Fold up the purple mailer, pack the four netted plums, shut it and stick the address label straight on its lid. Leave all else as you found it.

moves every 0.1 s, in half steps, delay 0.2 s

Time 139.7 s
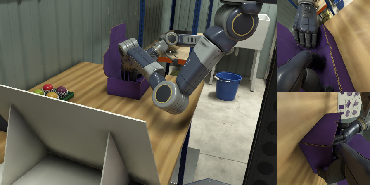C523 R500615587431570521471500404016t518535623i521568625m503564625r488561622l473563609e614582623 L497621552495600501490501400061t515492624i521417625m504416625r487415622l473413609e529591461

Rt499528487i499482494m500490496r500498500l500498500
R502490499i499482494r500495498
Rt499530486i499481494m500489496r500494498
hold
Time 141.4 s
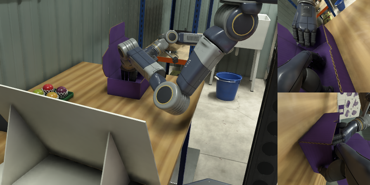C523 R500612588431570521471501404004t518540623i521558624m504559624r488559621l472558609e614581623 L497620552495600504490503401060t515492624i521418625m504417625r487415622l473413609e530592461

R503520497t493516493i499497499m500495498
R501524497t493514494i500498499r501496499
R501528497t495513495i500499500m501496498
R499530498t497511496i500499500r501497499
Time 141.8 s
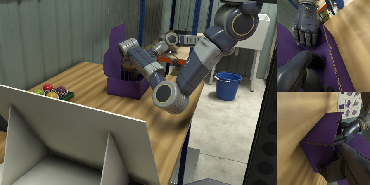C523 R500615588430569521471500404005t515539623i521559624m504559625r487559621l472558609e615582622 L497621552495600501491501400060t515491624i521417625m504416625r487415622l473413609e529591461

R497532499t501510496i499500500
R496544500t504510497m500497499r500497499
R494560500t506510497i500501500r500498499e493508492
R494558502t507511497i500497499r500499500
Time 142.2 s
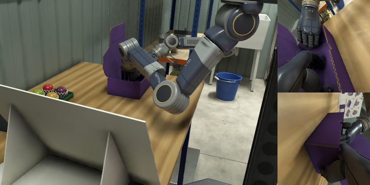C523 R500618588430568521471499404006t509538623i520559624m505558624r488558621l472559609e615584621 L497621552494600501491501400060t514491624i521417625m504416625r487415622l473413609e529591461

R495556504m500499500
hold
hold
R495540504
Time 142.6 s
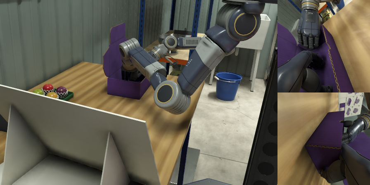C523 R500619587433572521469499405006t509536623i520557624m504557624r488558621l472558609e613583622 L498621552494600501491501400059t513489624i520415625m504416625r487415622l473413609e530591461

R497532503
R499522503
R499514503 L499522498497500499500
R501506502
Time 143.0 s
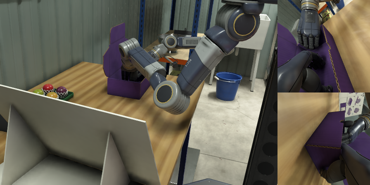C523 R500619587434572522469500405006t510536623i520557624m504558624r488558621l472558609e613583622 L497621552494600501491501400059t514490624i521416625m504416625r487415622l473413609e529591461

R503500501t505511497
R503504501m500498499
R502514499t502511496i500498499
R500538500t501511496i500497499m500497499
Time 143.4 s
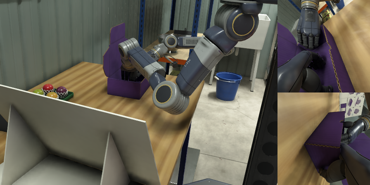C523 R500618588432570522470501405006t514537624i520558624m504558624r488558622l472558609e614583622 L497621552495600501491501400060t514491624i521416625m504416625r487415622l473413609e529592461

R496562501
R497566503t503512496i500499500m500498500
hold
R493506505498500501500i500499500 L493504505499500498500
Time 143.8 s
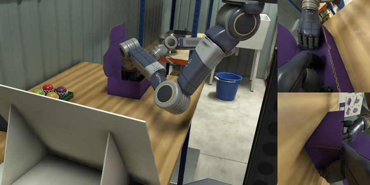C523 R500619587433571521468498405006t511536623i520556623m504557624r488558621l472558609e614583621 L498621552494600501491501400059t513489624i520415625m504416625r487415622l473413609e530591461

hold
R492508501
Rt503511497r500498499
hold
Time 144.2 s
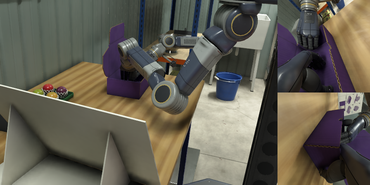C523 R499620588435574521468498405006t513537623i520557624m504558625r488559622l473559609e612583622 L496621553495600501491501400060t515491624i521416625m504416625r487415622l473413609e529591461

R507504497503496507500t503519493i500494498m500495498r500497499l500498500
R516500496506494510500t504527488i500489496m500493497r500496498
R517498495506492510500t502514495i500495498m500496498r500498499l500499500 L503508497
R513500495t500499500i500501500m500501500r500501500l500501500
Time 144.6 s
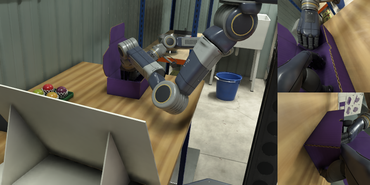C523 R499619588433571521469499405005t513537624i521557624m504558625r488558622l473558609e613583621 L497620552495600501491501400060t515490624i521416625m504416625r487415622l473413609e529591461

R507500497502496506500t499499500i499502500m500502500r500502501l500502500
Rt499499499i500503500m500503500r500503501l500503500 L500512496
Ri500501500m500501500l500501500
R503500497t500499499i500502500m500502500r500502500l500502500
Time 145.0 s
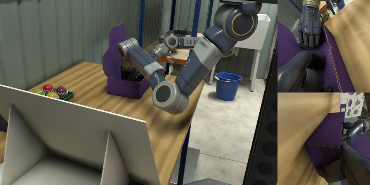C523 R500618588431569522470500405008t514535624i521558624m504558625r488559621l473559609e616583621 L497621552495600501491501400059t515490624i521415625m504416625r487415622l473413609e530591461

R506490498t500493500i500506500m500506500r500507500l500507500 L501512497
R509474496t501492501i500505501m500506500
R513452495i500505501m500506500r500505500l500508500 L502514495
R519432493i500503501r500502500e506476519
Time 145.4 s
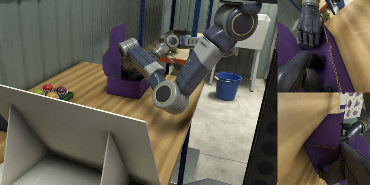C523 R501616588430568522471500404017t514531623i521562624m504563625r488564622l473564609e616583621 L497621552494600501491501400059t514490624i521416625m504416625r487415622l473413609e530591461

R522428500494500496500t501500500m500501500r500500499l500501500 L502516495
R520436511484500492500
R518454523475498486500t501504500i500499500m500501500r500498500l500497500 L502516495498500501500
R514472529471498482500t501511498i500496499m500498500 L502518495
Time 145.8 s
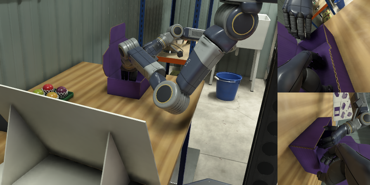C523 R505602588431570519471497404025t515527624i521566625m504567625r488567621l473569609e618579625 L497621552494600501491501400059t514489624i521415625m504416625r487415622l473413609e530591461

R511482532469498482500t500504500i500496500m500496500r500496500l500496500
R511484532469500482500r500497500 L502520495
R512484534468500480500t499499501i500497500m500496500r500496500l499496500
R511484532468498480500t500501500i500499500m499500500
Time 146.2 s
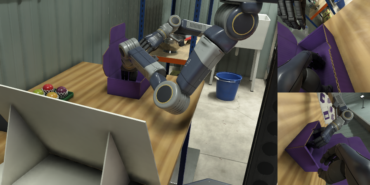C523 R509596594440580501471480406015t516533623i521563625m504564625r488564621l473566609e618575628 L497621552494600501491501400059t514489624i521415625m504416625r487415622l473413609e530591461

R511486532469498482500t501512496i500494498m500498499r500496500l500497500 L502522495
R511486532469500482500t500501500i501500500m500500501
R511486532468500480500t501509497i500496499m500497499r500497500l500497500e485486510 L504524494
R510486535468500480500t499496502i500501501m500498500r500498500l500497500e484484513
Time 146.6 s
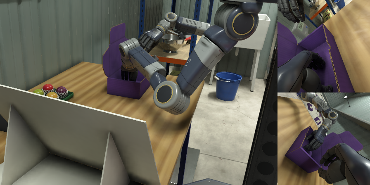C523 R512593600452586481468463413007t516538622i521559624m504562624r488560622l472562609e616573629 L497621552494600501491501400059t514489624i521415625m504416625r487415622l473413609e530591461

R510488535468498480500t499499502i500498501m500495500r500495500l500494500e482486509
R511488532469498482500m500497501r500495500l500494500e480488508 L503526492
R508490525477500486500t500502501i500496501m500496501r500495500l500495500
R502496510489500494500t500505500i500495500m500495500r500496500
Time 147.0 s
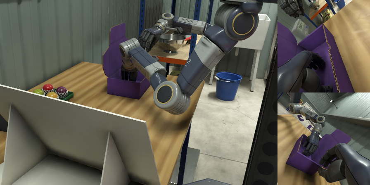C523 R515590607465584459462447424007t515537624i521558625m504559625r488556622l473557610e613571631 L497621552494600501492501400059t513489624i521415625m504416625r487415622l473413609e530592461

Rt500506500i500494500m500495500
Rt500505499i500496499m500498499
Rt501514495i499491497m500496498
Rt503527487i498484493m501493496
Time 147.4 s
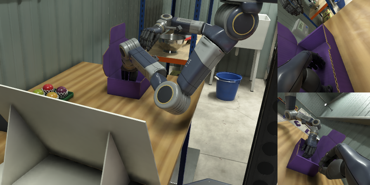C523 R516589610469582452460443428000t515541625i521553626m504553625r488551622l473553610e611570632 L497621552493600501492501400059t513489624i520415625m504416625r487415622l473413609e530592461

R494500500t503519492i499488495m501495498
R465502514490500502500t502508497i501492498m500498500
R432504530483502505500t502500499i503497499m499500500
R413506531481504507500m499500500
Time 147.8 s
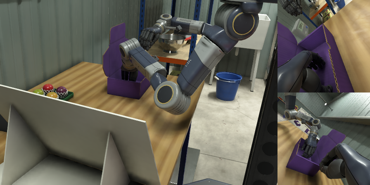C523 R515589610469582452460443429000t514545623i520553626m505552624r488551622l473553610e610570632 L497621552493600501492501400059t513489624i520415625m504416625r487415622l473413609e530592461

R411504521483504507500e406478491
R421504502490506506500e424480488
R435504483495508504500m501499500
R459504463497506503500
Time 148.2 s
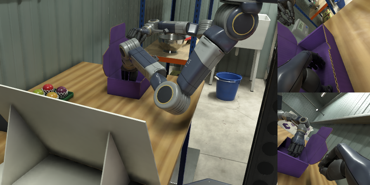C523 R496590615464573441461431439000t514541624i521549625m503551624r488551622l473553610e591567630 L497621552493600501492501400059t513489624i520415625m504416625r487415622l473413609e530592461

R479504453
R491502467
R497500488502502499500t501504499
hold
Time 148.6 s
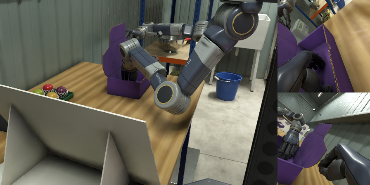C523 R488590608461571441461429441000t514541624i521549625m504551625r488551622l473553610e585568627 L497621552493600501492501400059t513489624i520415625m504416625r487415622l473413609e531592461

Ri501501500
R505500496
R523504488500502500500
R545508478500506500500i500502500e564530502
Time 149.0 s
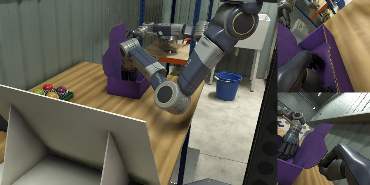C523 R488590607461571442460430441000t514540624i522549625m504551625r488551622l473553610e586569627 L497621552493600501492501400059t513489624i520415625m504416625r487415622l473413609e531592461

R553508470500508500500e576536497
R550508465500508500500e575538487
R542508455500512500500e571540478
R533508448500516500500e566540471
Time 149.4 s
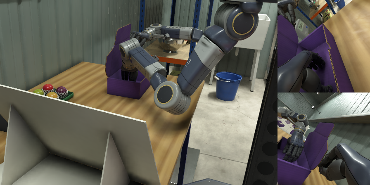C523 R497592603458571444457430443000t513540624i521549625m504551625r488551622l473553610e598574627 L497621552493600501492501400059t513489624i520415625m504416625r487415622l473413609e531592461

R518502443500518500500
R503496438500520500500
R486494439500524500500
R478494444500524500500e514516481
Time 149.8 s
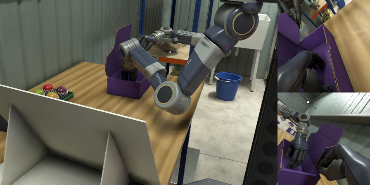C523 R503593592451571450450430449000t513540624i521549625m504551625r488551622l473553610e612583621 L497621552493600501492501400059t513489624i520415625m504416625r487415622l473413609e531592461

R482496466500514500500t501504498
hold
hold
R499502496500500500500
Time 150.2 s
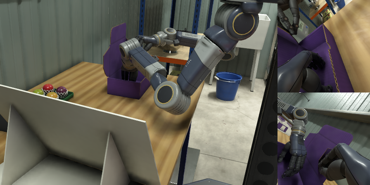C523 R500592584445571457444430456000t513540624i521549625m504550624r488551622l473553610e616587617 L497621552493600501492501400059t513489624i520415625m504416625r487415622l473413609e530592461

hold
R499500498
R504500500
R530500505500498500500
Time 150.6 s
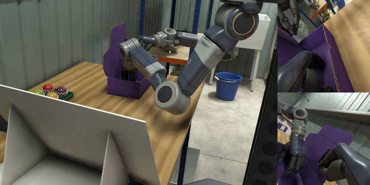C523 R500592584444571457444430457000t513540623i521549625m504550624r488551622l473553610e616587617 L497621552493600501492501400059t513489624i520415625m504416625r487415622l473413609e530592461

R559498506501498497500
R569492505507502491500i501503500e562486503
R564488498514504481500
R559488496518508475500
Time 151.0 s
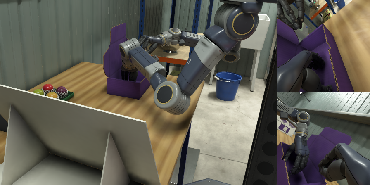C523 R508592585446572457443431456000t513540623i521549625m504550624r488551622l473553610e622588615 L497621552493600501492501400059t513489624i520415625m504416625r487415622l473413609e530592461

R553488492518508475500t500503499i501504501 L502522495
R532490487520504475500t500501499i501507502m500501500r500502500l500501500 L506506500
R510496483523502471500t500497500i501508501m500504501r500505500l500504500 L508484503t502499501r500502500l500502500
R502498478523500471500t500493500i501508500m500507500r500507500l500505500 L511462506499494498500t502500500i501503500m500501500
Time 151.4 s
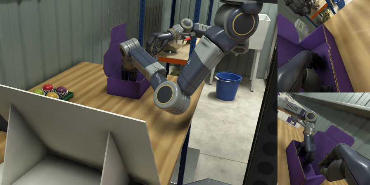C523 R521590584457586471430448451000t513540623i522549625m504551625r488551622l473553610e634578621 L497621552494600501492501400059t513489624i520415625m504416625r487415622l473413609e530592461

R504498477523500471500t500493501i500508500m500506500r500506500l500506500e439422557 L512442504500486500500t501498500i500503500m500503500r500503500l500502500
R504498479523502471500t501494501i499510500m500505500r500505500l500506500 L516438498500480500500t500495500i500503500m500502500
R504500479523502471500t501496501i499507500m500505501r500505500l500506500 L515438494500474500500t500498500i500502500m500503500r500502500l500502500
R502500478523502471500 L515438494500472500500t500494500i500503500
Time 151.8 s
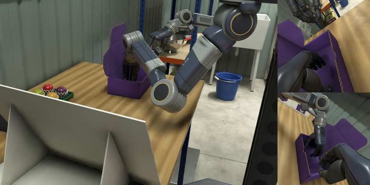C523 R522590581478597488421475444008t513534623i523558626m504557625r488558622l473559610e624562635 L499612553494600500498500400056t515489624i521418625m504418625r487417622l473416609e528591462

R500500478520502475500t501497500i500502499m500504500r500504500l500504500 L513442490500474500500t500498500i500503500m500503500r500503500l500503500
R496502480514502486500 L508458473500484500500t500494499i500504500r500503500l500503500
R493506481505500496500t500497500i500502500m500504500r500503500l500503500 L505476455t501486497i500508499m500505499r500506500l499505500e505500474
R491506482i499501500 L504484447t500499500i500501500m500501500
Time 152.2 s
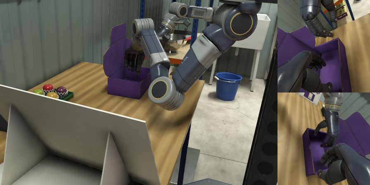C523 R523590578497600504418499443017t515531624i522564626m504562625r488563621l473565610e607548641 L502599551495600499518500402048t515484625i521421625m504420625r487420622l473418609e526589463

R491506482t500497501i499502500m500503500r500504500l500503500 L503484443t500491499i500506500m500504500r500506500l500505500
R489506483r500503500 L502484445t499503501i500502500r500503500
R487506484t500497500i500504500m500503500r500504500l500503500 L502484445t499499501i500504500m500505500r500505500l500506500
R488506486500498500500i500503500r500502500 L498486447503502501500t500501501i500503500m500505500l500504500
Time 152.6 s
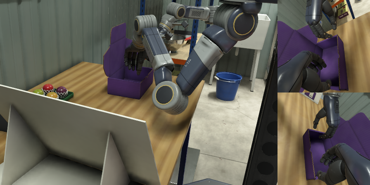C523 R521592574498600505418501443023t515527624i521566626m504566625r488567622l473568610e600548640 L503595540494600499519500402034t516475623i521427625m504424625r487426622l473424609e529590457

R488508486t500497500i500503500m500503500r500502500l500503500e476498495 L492486449509504501500t500498500i500503500m500505500r500505500l500505500
R486508486500498500500i500502500m500503500r500502500 L486488454514506498500t500496500i500504500m500505500r500504500l500504500
R486508486500496500500t501496500i500503500m500504500r500504500l499504500 L479492459521510498500t500496500i500504500m500505500r500506500l500505500
R484508487500496500500r500503500 L472494464525512498500t500496500m500505500l500504500
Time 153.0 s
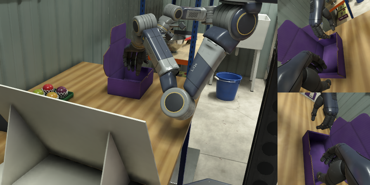C523 R517593571498600505419501442030t514524624i521569626m504569625r488570622l473572610e595548639 L502592529494600504517505402030t515475624i521431625m504430625r487432622l473430609e535592452

R482508488500496500500t500497500i500503500m500502500r500503500l500503500 L471494464528512500500t500496500i500504500m500505500r500506500l500505500
R481508490501496502500t500498500i500503500m500502500r500502500l500502500 L468494463530512499500t500496500i500504500m500505500l500504500
R483508490501494502500t500497500i500504500m500503500r500503500l500503500 L468494463530512499500t500496500i500504500m500505500r500505500l500505500
R483510490500494500500t500497500l500503500 L469496465530514501500t500496500i500504500m500505500l500504500
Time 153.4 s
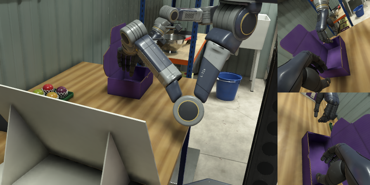C523 R513595568498600504420501439037t515521624i521573626m504573625r488573622l473575610e590549638 L495591521496597524508524403019t515470624i521436625m504437625r487438622l473436609e543596448

R481510490500494500500t500497500i500503500m500503500r500503500l500503500 L469496465530514501500t500496500i500504500m500505500r500506500l500505500
R481510490500494500500t500497500m500503500r500503500l500503500 L467496466532514498500t500496500i500504500m500505500r500506500l500505500
R484508492498496501500r500502500 L470496469530512499500t500496500i500504500m500505500r500506500l500505500
R491504495 L482498481517506500500t500496500i500504500m500505500l500505500
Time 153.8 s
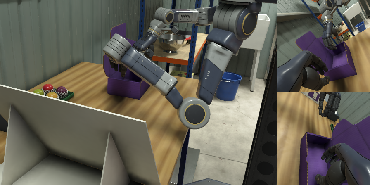C523 R510597567498600505423501436043t515518624i521576626m504576625r488576622l473578610e586550636 L489589515499590544500544410010t515466624i521440625m504442625r487443622l473440609e546597447

R499500498 L495498493504502500500t500496500i500504500m500504500
Lt499496500i500504500
Lt499496500i500505500
Lt501491497i500504499m500503499
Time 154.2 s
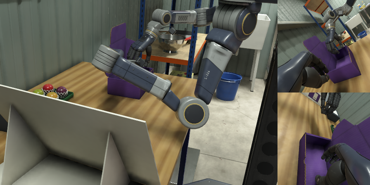C523 R507599565497600504424500435046t515516624i521577626m504578625r488578622l473580610e584551635 L484588511503583556495556417000t516461624i521446625m504449626r487449622l473447609e544596447

Lt503477490i499512495m500507497
R503500501 L503498501t503473487i499514493m500508496
L504498500t502484493i499510496m500504497
Lt501495498i499504498m500501499
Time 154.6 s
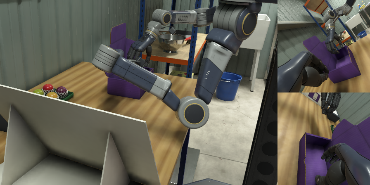C523 R507599565497600504424500435046t515516624i521577626m504578625r488578622l473580610e584551635 L485589511503583556495556417000t515455623i521448625m504451625r487449622l473447609e544596447

Lt500501500i498501500m500499500
hold
Lt500500499i500502499
R500514504500490500500t500497500i500503500m500503500r500503500l500503500 L482500503506500500500i500502499m500501500e486492493
R492542512501476502500 L446504511517500500500
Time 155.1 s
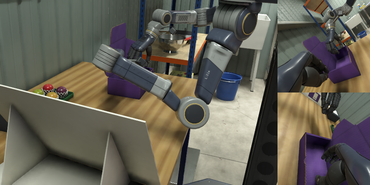C523 R507599566497600504424500435046t515516624i521577626m504578625r488578622l473580610e584551635 L485588511503583556495556417000t515457623i521447626m504450625r487449622l473447609e544596447

R484564515500466500500t500495500i500505500m500505500r500505500l500505500e496526489 L422508521521500498500
R483570516500462500500m500503500e487528484 L416508527519498499500t500498500
R486564514501468502500t500496500i500504500m500503500r500504500l500503500 L428506536515494500500
R493556509501476502500 L452504545511492500500
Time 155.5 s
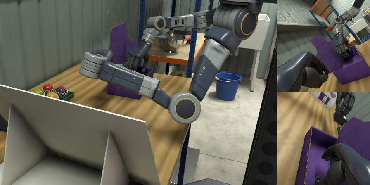C523 R505609568497600503438501422054t515512624i521581626m504582625r487582622l472585610e584555634 L472589515504576565496565424000t515457623i522447625m504450625r487449622l473447609e538592447

R498546505500484500500 L480502551507494501500
R501540502 L506502552503496501500t501497500i499503499
R503528501 L516502539500496500500
L512500519
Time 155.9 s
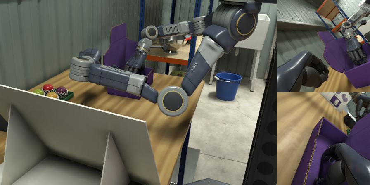C523 R502621570496600502451500413060t515509624i521584626m504584625r487585622l472587610e582561630 L463590525501571570499570429000t515457623i522447626m504450625r487449622l473447609e530589451

Rt501500500
R503520503502500499500i500502500
R503520503 L498500501
hold
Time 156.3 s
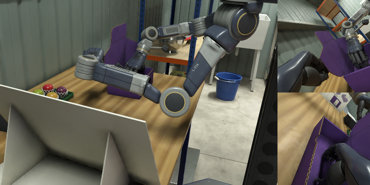C523 R502621569495600502451499413060t514509624i521583625m504584625r487585622l472587610e582563629 L465591529500571570500570429000t515457624i521447626m504450625r487449622l473447609e532591453

Rt502501501 Li500502499
Ri500503501
hold
L498500501t500498499
Ri500504500
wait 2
